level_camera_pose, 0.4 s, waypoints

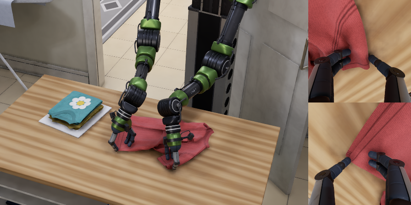R -123 1274 1469, 0 100 0, 77 0 63, 41, tips 0 -30 145, 12 29 147, -12 29 146. L 87 1273 1370, -1 100 0, 24 0 -97, 41, tips 0 30 145, 12 -29 146, -12 -29 146. Base. Camera 1293, 1 58 81, 100 -1 0
R469818617500600500577500563041t500500500i500500500m500500500 L522818592499600500524500403041t500500500i500500500m500500500 B500500500

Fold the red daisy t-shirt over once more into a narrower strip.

R469819617499600500577501563042m500501500 L522819592499600500524500403023t500491499i500507499m500508499
